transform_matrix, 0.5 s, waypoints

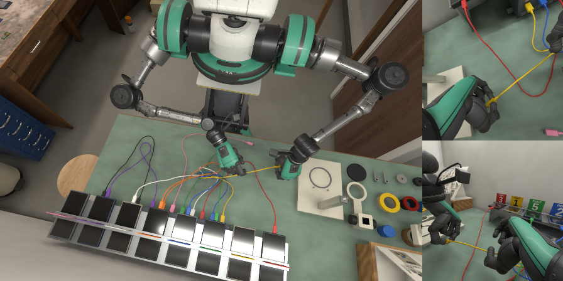R 401 128 110, 11 64 -76, 90 26 35, 12, tips 18 28 106, 18 66 108, 6 43 75, -10 40 66, -21 39 60. L 349 261 60, -44 -24 -86, -83 -24 50, 0, tips 19 -37 106, 20 -53 108, 6 -45 63, -10 -43 56, -22 -41 51. Base. Camera 671 56 909, -41 -9 -91, -20 98 0
right matrix: -0.420 0.901 0.106 0.401 0.721 0.261 0.641 0.128 0.550 0.346 -0.760 0.110; gripper: 0.012; thumb: 0.018 0.028 0.106; index: 0.018 0.066 0.108; middle: 0.006 0.043 0.075; ring: -0.010 0.040 0.066; little: -0.021 0.039 0.060
left matrix: 0.324 -0.835 -0.445 0.349 -0.941 -0.238 -0.240 0.261 0.094 0.496 -0.863 0.060; gripper: 0.000; thumb: 0.019 -0.037 0.106; index: 0.020 -0.053 0.108; middle: 0.006 -0.045 0.063; ring: -0.010 -0.043 0.056; little: -0.022 -0.041 0.051
base: 0.000 0.000 0.000

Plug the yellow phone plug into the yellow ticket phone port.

right matrix: -0.492 0.870 0.033 0.413 0.671 0.355 0.651 0.142 0.554 0.342 -0.759 0.060; gripper: 0.011; thumb: 0.017 0.028 0.107; middle: 0.006 0.044 0.074; ring: -0.010 0.040 0.067
left matrix: 0.325 -0.835 -0.445 0.350 -0.941 -0.238 -0.240 0.261 0.094 0.497 -0.863 0.060; thumb: 0.020 -0.047 0.100; index: 0.021 -0.043 0.101; ring: -0.011 -0.043 0.055; little: -0.021 -0.041 0.051
